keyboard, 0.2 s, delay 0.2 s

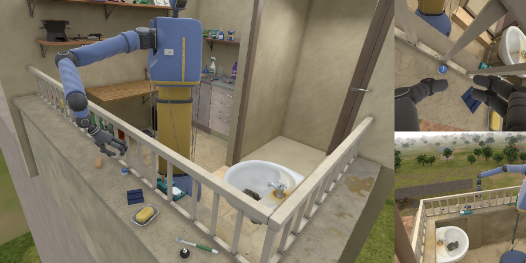R -396 701 1119, 50 84 22, 84 -41 -35, 46, tips 0 -35 159, 15 34 160, -15 33 160. Base. Camera 1693, 2 43 90, 100 -5 0

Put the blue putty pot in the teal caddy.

> d4 f34 w17 i8 e4 x1
